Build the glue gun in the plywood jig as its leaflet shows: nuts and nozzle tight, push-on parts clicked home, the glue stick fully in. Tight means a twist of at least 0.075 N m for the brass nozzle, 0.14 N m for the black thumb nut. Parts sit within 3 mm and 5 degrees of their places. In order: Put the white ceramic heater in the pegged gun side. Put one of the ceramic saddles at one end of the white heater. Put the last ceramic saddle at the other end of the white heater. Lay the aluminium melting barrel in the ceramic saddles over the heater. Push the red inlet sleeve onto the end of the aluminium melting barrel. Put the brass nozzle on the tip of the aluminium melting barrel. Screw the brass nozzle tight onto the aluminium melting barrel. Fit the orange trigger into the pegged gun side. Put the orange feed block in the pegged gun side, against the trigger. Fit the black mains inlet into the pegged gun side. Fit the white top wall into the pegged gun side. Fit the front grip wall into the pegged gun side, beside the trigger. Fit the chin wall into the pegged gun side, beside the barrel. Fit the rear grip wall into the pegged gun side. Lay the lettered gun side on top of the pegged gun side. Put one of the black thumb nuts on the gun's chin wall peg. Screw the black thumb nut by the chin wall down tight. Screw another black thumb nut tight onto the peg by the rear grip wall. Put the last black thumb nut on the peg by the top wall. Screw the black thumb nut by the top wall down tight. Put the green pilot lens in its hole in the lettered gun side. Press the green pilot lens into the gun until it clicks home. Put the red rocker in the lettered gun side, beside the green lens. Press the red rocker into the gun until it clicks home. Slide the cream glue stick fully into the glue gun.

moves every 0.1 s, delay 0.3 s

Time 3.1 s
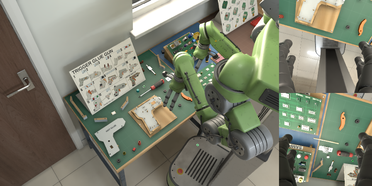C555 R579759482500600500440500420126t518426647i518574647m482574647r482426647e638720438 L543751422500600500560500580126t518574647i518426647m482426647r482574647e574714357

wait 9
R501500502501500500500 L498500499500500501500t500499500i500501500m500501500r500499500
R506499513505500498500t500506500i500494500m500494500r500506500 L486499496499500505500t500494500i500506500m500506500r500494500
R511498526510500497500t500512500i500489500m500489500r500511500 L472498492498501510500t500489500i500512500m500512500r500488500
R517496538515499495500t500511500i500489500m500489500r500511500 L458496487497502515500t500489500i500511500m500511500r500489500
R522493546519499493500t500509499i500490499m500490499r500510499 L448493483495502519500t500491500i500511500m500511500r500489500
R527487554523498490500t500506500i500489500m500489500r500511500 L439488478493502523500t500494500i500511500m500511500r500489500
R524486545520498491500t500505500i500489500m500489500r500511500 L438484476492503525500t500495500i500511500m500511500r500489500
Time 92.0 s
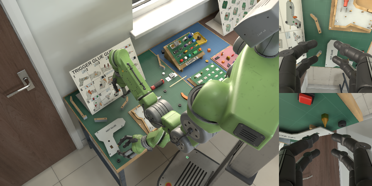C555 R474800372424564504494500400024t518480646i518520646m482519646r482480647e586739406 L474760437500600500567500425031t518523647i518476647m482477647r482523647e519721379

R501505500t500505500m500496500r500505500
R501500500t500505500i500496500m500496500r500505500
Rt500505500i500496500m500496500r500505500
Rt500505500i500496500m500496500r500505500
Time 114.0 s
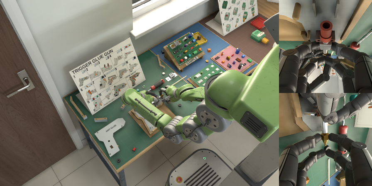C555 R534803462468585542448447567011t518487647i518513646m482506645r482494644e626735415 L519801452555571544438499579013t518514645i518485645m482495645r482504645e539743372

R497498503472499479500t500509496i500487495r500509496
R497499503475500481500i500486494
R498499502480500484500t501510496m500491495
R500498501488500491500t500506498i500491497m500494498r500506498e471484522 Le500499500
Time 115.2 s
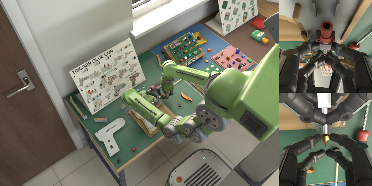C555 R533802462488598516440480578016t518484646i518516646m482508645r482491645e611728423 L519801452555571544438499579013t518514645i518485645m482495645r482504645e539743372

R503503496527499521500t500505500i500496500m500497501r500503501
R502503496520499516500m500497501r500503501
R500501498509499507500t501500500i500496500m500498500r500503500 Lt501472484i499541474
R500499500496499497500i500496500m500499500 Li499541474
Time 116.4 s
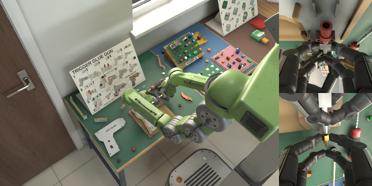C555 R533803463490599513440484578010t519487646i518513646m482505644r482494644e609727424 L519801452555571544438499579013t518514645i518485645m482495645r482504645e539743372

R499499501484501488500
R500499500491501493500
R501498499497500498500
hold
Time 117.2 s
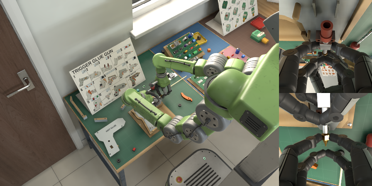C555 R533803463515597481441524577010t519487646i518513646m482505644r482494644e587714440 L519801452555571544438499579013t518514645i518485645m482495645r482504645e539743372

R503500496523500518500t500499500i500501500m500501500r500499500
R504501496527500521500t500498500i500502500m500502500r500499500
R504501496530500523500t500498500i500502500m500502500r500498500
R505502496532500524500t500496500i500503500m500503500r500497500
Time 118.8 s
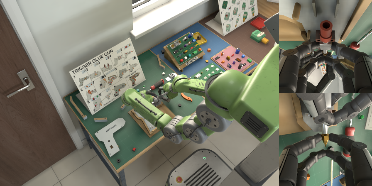C555 R533803462480595526442467575010t518487646i518513645m482505644r482495644e617732419 L519800452555571544438499579013t518514645i518485645m482495645r482504645e539743372

R498498502478500483500
R499498501485500488500t500510496i500485494m500488494r500512495e461477528 Le500499500
R500498500496500497500t500503499i500495498m500496498r500504498
R501499498507500506500t500499500i500500499m500501500r500499500
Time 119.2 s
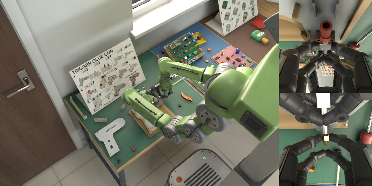C555 R533803463509599489439514578010t518487646i518513646m482505644r482495644e593718436 L519801452555571544438499579013t518514645i518485645m482495645r482504645e539743372

R503499496517500514500t500499500i500501500m500501500
R504500495523500518500t500499500i500502500m500501500r500499500
R505501495527500520500t500498500i500502500m500502500r500498500
R504502496530500522500t500497500i500502500m500503500r500497500
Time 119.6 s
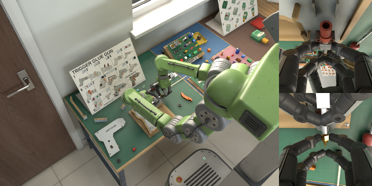C555 R533803463507599492439511578013t518485646i518514646m482507645r482493644e593719436 L519801452555571544438499579013t518514645i518485645m482495645r482504645e539743372

R504502496532500524500t500499500i500502500m500502500
R504503496533500525500i500501500m500504501r500495501
R504502496529499523500t500504501i500496501m500501502r500499502
R502502497522498518500i500496501
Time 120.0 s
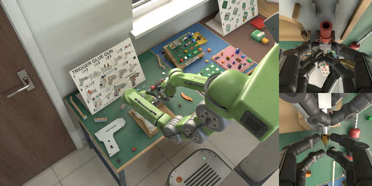C555 R533803462474590535445456571018t518483646i518517646m482510645r482490644e622734417 L519800452555571544438499579013t518514645i518485645m482495645r482504645e539742372

R501501498510499509500t501500500i500496500
R500500500498500499500t500503499i500497499m500498499r500501499
R499498502486500489500t500507497i500492496m500492496r500507497
R498498503476500481500t500513495i500485493m500485493r500514493
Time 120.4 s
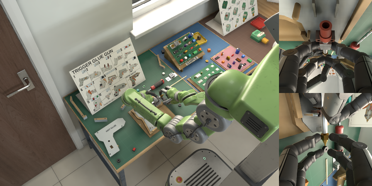C555 R534803462455567558459426553014t518484647i518514647m482511647r482489646e635739412 L519800452555571544438499579013t518514645i518485645m482495645r482504645e539742372

R497497503470500477500t500515493i500480490m500483491r500517491
R496497503468500475500i500481491
R496498504468500476500t500514494i500480491m500485493r500515493
R497498504470499478500
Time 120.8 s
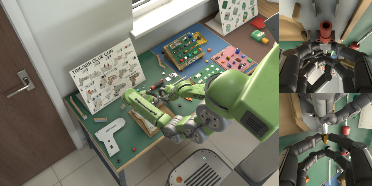C555 R533803462473589536446455571010t519487646i518512646m482505644r482494644e623734416 L519800452555571544438499579013t518514645i518485645m482495645r482504645e539742372

R497498503473499480500e440468542 Le500500500
R498499502478500483500
R499498501485500488500t500511496i500485494m500489495r500511495
R500498499496500497500t500504498i500495498m500496498r500504498
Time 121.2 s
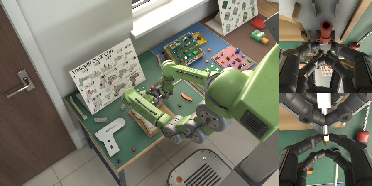C555 R533803463503600496438505579009t518487646i518512646m482505644r482494644e598722432 L519801452555571544438499579013t518514645i518485645m482495645r482504645e539742372

R502499498508500506500t500499500i500501500m500501500r500499500
R503499496517500513500t500499500m500501500r500499500
R504500495522500517500t500498500i500501500m500502500r500499500
R504501495525500520500t500498500i500502500m500502500r500498500
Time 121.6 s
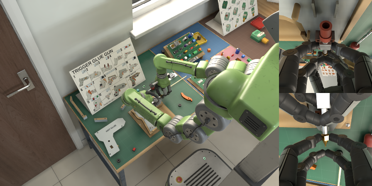C555 R533803463509599489439514578012t518486646i518514646m482506644r482492644e593718435 L519801452555571544438499579013t518514645i518485645m482495645r482504645e539742372

R504502496529500522500t500497500i500503500m500503500r500497500
R504502496532500524500t500499500i500502499
R504502496533500525500m500503500r500497500
R504502496530500523500t500505500i500496500m500502502r500500502
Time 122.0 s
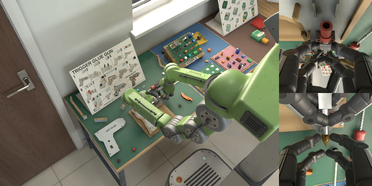C555 R533803462482596523441471576017t518483646i518517646m482508645r482490645e615730420 L519801452555571544438499579013t518514645i518485645m482495645r482504645e539742372

R502501497523499518500i500497501
R501500498512499510500t500502500i500497501
R500499499500499501500t500499500i500496501
R499498502488500491500t500505498i500494498m500494498r500506498
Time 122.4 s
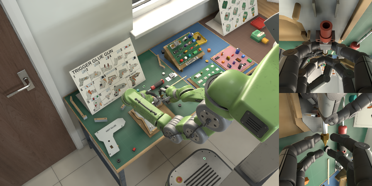C555 R534803462457570557457429555014t518485647i518515646m482511646r482488646e633738412 L519800452555571544438499579013t518514645i518485645m482495645r482504645e539742372

R498497503477500482500t500512496i500487494m500486494r500513494
R497497503470500477500t500517493i500480490m500480490r500520490
R496497503467500475500t500515493i500481491m500485492r500515492
R496497504468500476500t500514494i500482492m500486493r500514493
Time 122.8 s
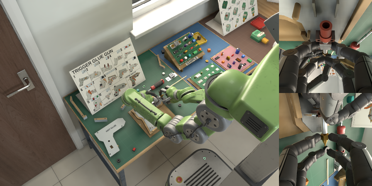C555 R534803462461577551453436561012t518485647i518513646m482508645r482492645e632738413 L519800452555571544438499579013t518514645i518485645m482495645r482504645e539742372

R497498503471499478500t500512495i500483493m500487494r500513494
R497498503473499480500i500484493m500488494r500512494
R498499502478500483500m500489495
R498499502483500486500t500511496i500485494r500511495e456475532 Le500499500
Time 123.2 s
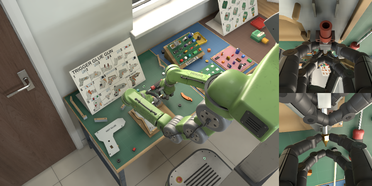C555 R533803463495600507439492579010t518487646i518513646m482505644r482494644e605725427 L519801452555571544438499579013t518514645i518485645m482495645r482504645e539742372

R499498500489500492500
Ri500486494m500490495r500510495 Le499505501
R501499499499500499500t501510496i500487495m500491496r500510496 Le499506501
Rt501509496i500488495m500492496r500508496e497497501 Le500505500
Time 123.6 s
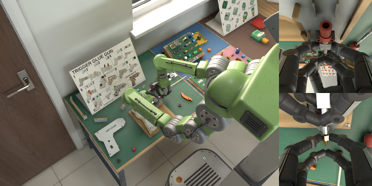C555 R532803463514597482440523577010t518487647i518513646m482506644r482494644e587715439 L519801452555571544438499579013t518514645i518485645m482495645r482504645e539742372

Rt500508497m500493497r500507497
Ri500489496
R500499499500500501500t500506498i500491497m500495498r500506498
R500499499504500504500t500503499i500496499m500498499r500502499
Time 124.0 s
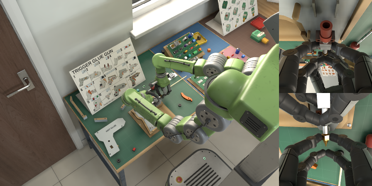C555 R533803463515597481440524576010t518487647i518514646m482506645r482494645e586714440 L519801452555571544438499579013t518514645i518485645m482495645r482504645e539743372

R501500498510501508500t501500500i500500499m500500499r500500499
R502500497516501513500t500499500i500501500m500501500r500499500
R503500496521500516500t500498500i500502500m500501500r500498500
R504500496525500519500t500498499i500503500m500502500r500498500
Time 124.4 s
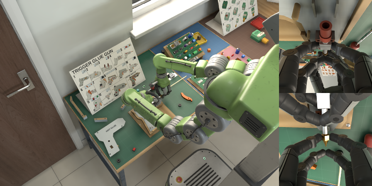C555 R532803463510599487439516578012t518486647i518514647m482507645r482493645e592717436 L519801452555571544438499579013t518514645i518485645m482495645r482504645e539743372

R504502496529500522500t500496499i500504500m500505500r500495500
R505502496532500524500m500508501r500492501
R505502496533500525500t500498500i500501500m500508501r500492501
R504502497531500523500t500504501i500495500m500499502r500501502
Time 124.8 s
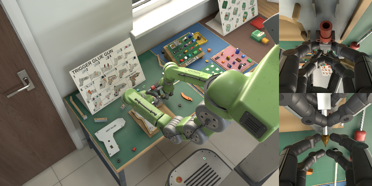C555 R533803462484596521441473576018t518483646i518517647m482509645r482491645e614729421 L519800452555571544438499579013t518514645i518485645m482495645r482504645e539743372

R502502497524499519500t500504500m500498501r500503501
R501501497515499512500t500505500i500495500m500496501
R500499499502499502500t500503499i500498499m500498499r500502499
R499498501490500492500t500506498i500493497m500493497r500507497
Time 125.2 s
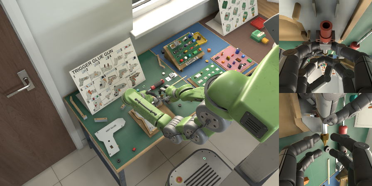C555 R533803462460574554455433559017t518483647i518516647m482514647r482486647e630736413 L519800452555571544438499579013t518514645i518485645m482495645r482504645e539743372

R498497503479501484500t500511495i500485493m500486493r500515493
R497497504471500478500t500515493i500481491m500482491r500518491
R497497504467499476500m500486493
R497497503468499476500t500515493i500481491m500486493r500514493
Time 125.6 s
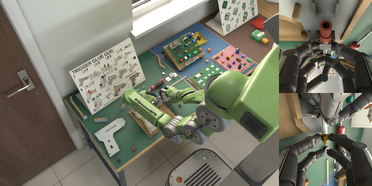C555 R533803462463579549452439563011t518486647i518512646m482507644r482494644e629736414 L519800452555571544438499579013t518514645i518485645m482495645r482504645e539743372

R497497503470500477500t500514494i500480491
R497498503473500479500
R498498503477500482500e446471539 Le500500500
R498498502481500486500i500481492m500487494r500513494e456478533 Le500499500
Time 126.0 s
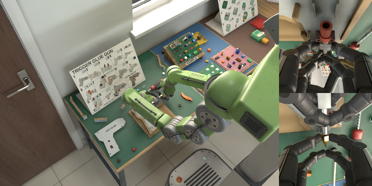C555 R533803463493599509439489579009t518487646i518512645m482506643r482495643e606725426 L519801452555571544438499579013t518514645i518485645m482495645r482504645e539743372

R500498500491500494500t500507497i500491496m500493497r500506497
R501498499503500503500t500499500i500499500m500499500r500501500
R503499497514500511500i500501500m500501500r500499500
R504499496521500516500t500499500i500501500m500502500r500499500
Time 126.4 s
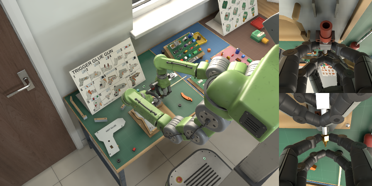C555 R532803463513598484440521578010t518487646i518513646m482506644r482494644e589716438 L519801452555571544438499579013t518514645i518485645m482495645r482504645e539743372

R504500495525500519500t500498500i500502500m500502500r500498500
R504501496529500522500t500497500i500502500m500503500r500497500
R504502496531500524500t500498500i500502499
R504503496533500525500m500504500r500496500
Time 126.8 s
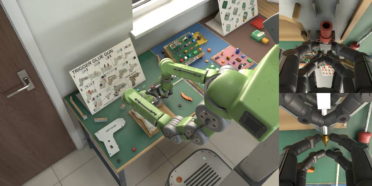C555 R533802462492599510440488579015t518485646i518515646m482508644r482492644e607727425 L519801452555571544438499579013t518514645i518485645m482495645r482504645e539743372

R503503496532500524500t500503500i500497500m500501502r500498502
R503502497525499519500t500504500i500497501
R501501497516499513500t500502500
R500500499503499503500t500499500i500496501r500501501
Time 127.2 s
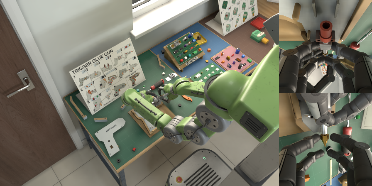C555 R533803462463578550453437562018t518483646i518517646m482512645r482489645e630737413 L519800452555571544438499579013t518514645i518485645m482495645r482504645e539743372

R499499501491500493500t500503499i500497499m500497499r500503499
R498498503480500484500t500509497i500490495m500490496r500510496
R497498503472500478500t500515494i500483491m500483492r500517492
R497497504468500476500t500515494i500481491m500484492r500516492
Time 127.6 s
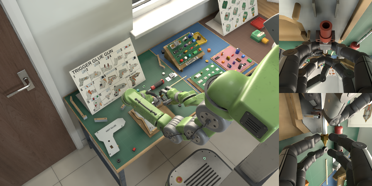C555 R533803462458572555456431557013t518484647i518513647m482510646r482489646e633738412 L519801452555571544438499579013t518514645i518485645m482495645r482504645e539743372

R497497504467500476500t500515494i500480491m500485492r500515492
R497498503470499477500
R497498503472499479500
R498498503476500482500
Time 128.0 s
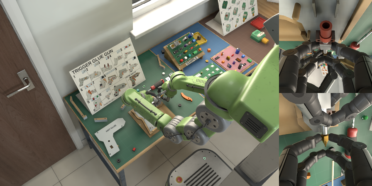C555 R533803462481595525442469576010t518487646i518512645m482505644r482494644e619732418 L519801452555571544438499579013t518514645i518485645m482495645r482504645e539743372

R498498502481500485500e454474534 Le500499500
Rt500507497i500490496m500492497r500507497
R501498499502500502500t500500499i500499500m500499500r500501500
R503499497513500511500t500499500i500501500m500501500r500499500
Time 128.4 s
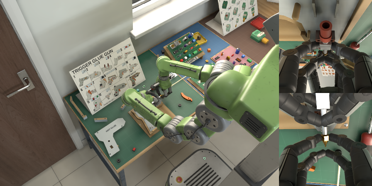C555 R532803463511598486440518578010t518487646i518512646m482505644r482494644e590717437 L519801452555571544438499579013t518514645i518485645m482495645r482504645e539743372

R504499496521500516500t500499500i500501500m500501500r500499500
R504500495525500519500t500498500i500502499m500502499r500498499
R504501495528500521500t500497500i500502500m500502500r500498500
R504502496530500523500i500503500m500503500r500497500
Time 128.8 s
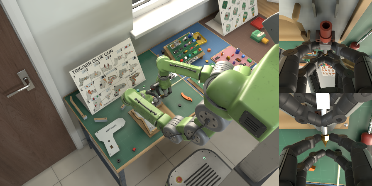C555 R533802463500600500439500579014t518485646i518515646m482507645r482492645e601724430 L519801452555571544438499579013t518514645i518485645m482495645r482504645e539743372

R504503497532500525500t500499500i500502500
R504503497532500525500t501502500i500498500m500502502r500498502
R503502496526499520500t501504500i500496500
R501502496517499513500t500502501
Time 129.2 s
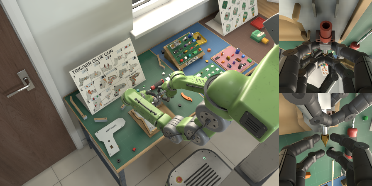C555 R533803462470587540448450569019t518482646i518517646m482510644r482490644e625735415 L519801452555571544438499579013t518514645i518485645m482495645r482504645e539742372

R500501499505499504500t500499500i500496501
R499499501493500495500t500502499i500498499m500498499r500502499
R498498503481500485500t500509496i500491496m500490496r500510496
R497497503472500479500t500514494i500484492m500483492r500517492
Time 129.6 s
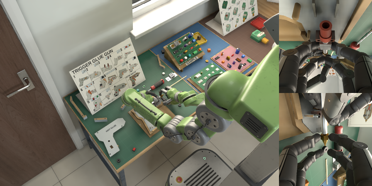C555 R533803462455568558459426554014t518483647i518514646m482511646r482488646e634740412 L519801452555571544438499579013t518514645i518485645m482495645r482504645e539742372

R496497503468500476500t500516494i500481491m500482491r500518491
R496497503467500475500t500514494i500481491
R496497504469499476500t500513495r500515493
R497498504471499478500i500480491
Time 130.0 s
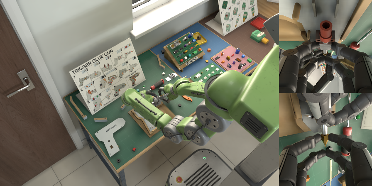C555 R533803462472589536446454571010t518486646i518512645m482505644r482494644e625735415 L519801452555571544438499579013t518514645i518485645m482495645r482504645e539742372

R497498503476500482500
R498498502481500486500e454474534 Le500500500
R499498500487500490500
hold
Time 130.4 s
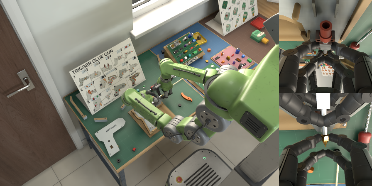C555 R532803463506600493439509579010t518487646i518512645m482505644r482494644e595720434 L519801452555571544438499579013t518514645i518485645m482495645r482504645e539742372

R501498499
hold
hold
R500499499505500505500t500506498i500489496m500492497r500508497
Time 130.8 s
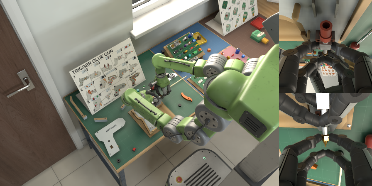C555 R532803463515597481441524577010t518487646i518512646m482505644r482494644e587715440 L519801452555571544438499579013t518514645i518485645m482495645r482504645e539742372

R501499498511500509500t500499500i500499500m500499500r500501500
R503500496518500514500i500501500m500501500r500499500
R504500496523500518500t500499500i500501500m500501500r500499500e553534463
R504501495526500520500t500498499i500502499m500502499r500498499e559536461 Le500501500
